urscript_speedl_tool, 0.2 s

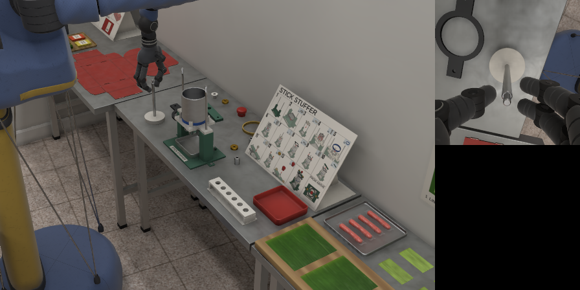R -259 1162 2183, 0 100 0, -72 0 -69, 28, tips 0 -26 176, 15 25 178, -15 24 178. Base. Camera 1330, 1 56 83, 100 -1 0

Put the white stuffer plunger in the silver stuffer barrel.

speedl(in_tool([0.000, 0.000, 0.000, 0.00, 0.00, 0.00]), a=5)
rq_move(222)
set_thumb([0.000, 0.021, 0.000])
set_index([0.000, -0.020, 0.000])
set_middle([0.000, -0.021, -0.001])
set_base([0.000, 0.000, 0.00])
